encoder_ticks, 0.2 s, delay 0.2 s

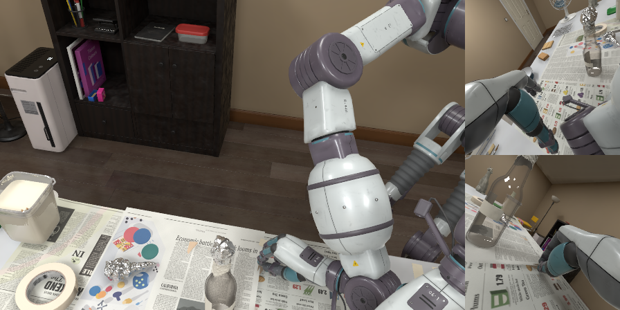R joints 117 -5 -130 73 73 -116 157, 745 -26 27, 11 -52 -85, 16 -83 53, 0, tips 21 53 153, 24 70 155, 9 54 87. L joints 60 18 -7 112 17 -102 13, 764 248 174, 0 0 -100, -100 0 0, 119, tips 21 13 152, 30 -130 154, 6 -130 154. Torso joints 403. Camera 1120 289 766, -47 -60 -65, -81 58 5
3385,1996,569,2876,2877,733,3834,0,21,53,153,24,70,155,9,54,87,2734,2253,1974,3320,2246,884,2193,119,21,13,152,30,-130,154,6,-130,154,403

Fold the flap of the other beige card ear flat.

3419,2091,646,2978,2890,809,3844,0,22,55,152,25,66,154,9,54,87,2734,2253,1974,3319,2246,884,2193,119,21,13,152,30,-130,154,6,-130,154,403
